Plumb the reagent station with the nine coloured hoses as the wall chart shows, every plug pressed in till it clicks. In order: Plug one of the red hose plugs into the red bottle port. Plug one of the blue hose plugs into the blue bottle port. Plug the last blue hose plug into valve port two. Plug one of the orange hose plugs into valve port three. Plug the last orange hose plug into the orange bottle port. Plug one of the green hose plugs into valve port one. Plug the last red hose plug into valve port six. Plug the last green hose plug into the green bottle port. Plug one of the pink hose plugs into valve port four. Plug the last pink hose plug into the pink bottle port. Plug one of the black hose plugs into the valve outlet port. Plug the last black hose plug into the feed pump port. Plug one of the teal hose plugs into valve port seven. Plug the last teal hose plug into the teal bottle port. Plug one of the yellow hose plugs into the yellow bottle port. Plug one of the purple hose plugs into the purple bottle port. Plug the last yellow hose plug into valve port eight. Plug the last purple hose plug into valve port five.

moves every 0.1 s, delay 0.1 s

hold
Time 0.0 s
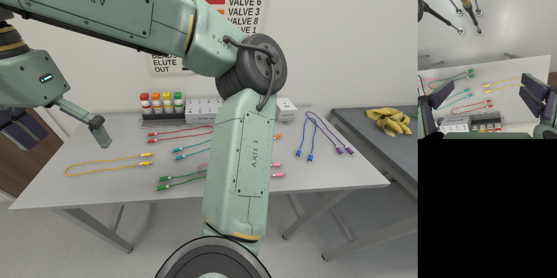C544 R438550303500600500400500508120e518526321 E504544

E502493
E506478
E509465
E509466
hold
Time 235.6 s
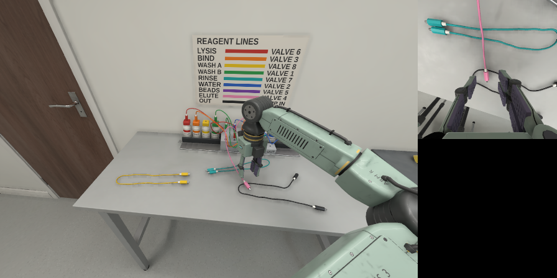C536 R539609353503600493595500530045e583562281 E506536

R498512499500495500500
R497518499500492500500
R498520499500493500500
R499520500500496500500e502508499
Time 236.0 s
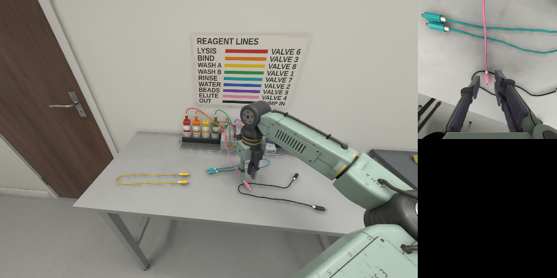C536 R538614353503600493593500536030e584565281 E506536

R499517500500498500500
R500512500
R500507500
R500504500
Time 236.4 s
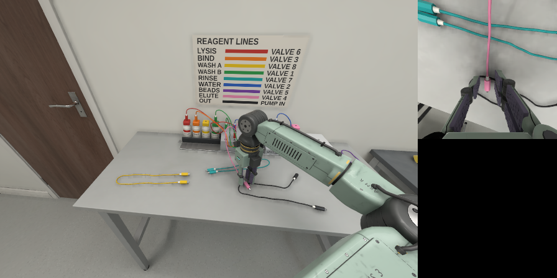C536 R537620353503600493592500540030e584569281 E506536

hold
hold
R500500500500500500470
hold
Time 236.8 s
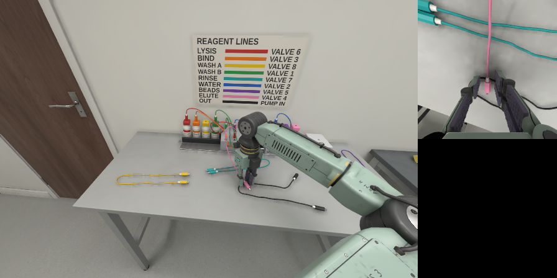C536 R537622353503600493592500540030e584569281 E506536

hold
hold
hold
hold
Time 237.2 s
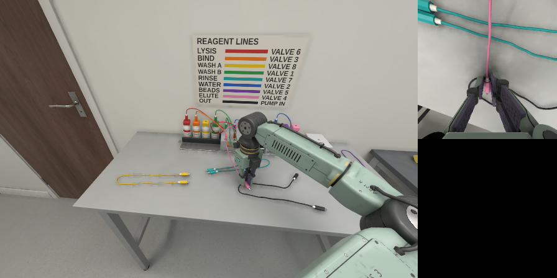C536 R537622353503600493592500540013e584569281 E506536

hold
R500498500
R500494500
R500486500
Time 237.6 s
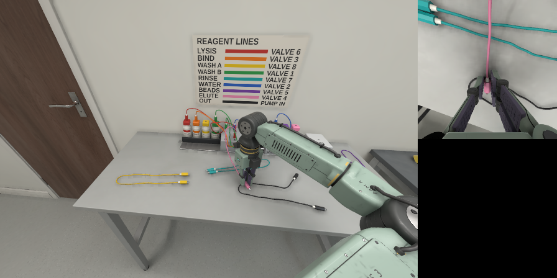C536 R537621353503600493592500540013e584569281 E506536

R500479500
R500476500e498487500
R500477500e498486499
R500483500
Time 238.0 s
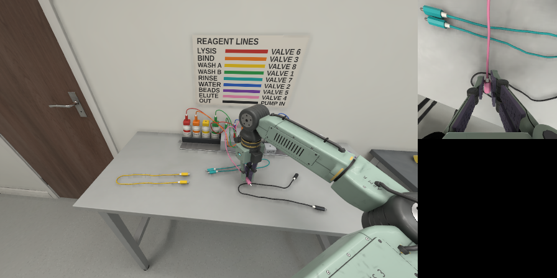C536 R538614353503600494592500540013e584566281 E506536

R500491500
R500497500500500500500
hold
hold
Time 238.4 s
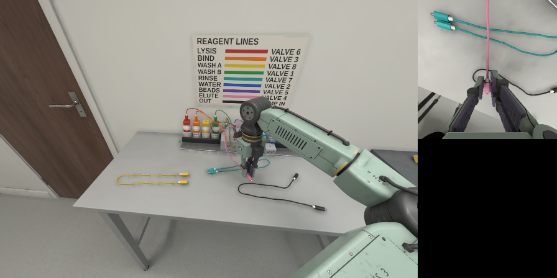C536 R537609353503600494592500540013e583563281 E506536

R500498500
R501494500501501500500
R502482501505502499500
R504468502509504499500e502486487
R507455504514506498500e502479481
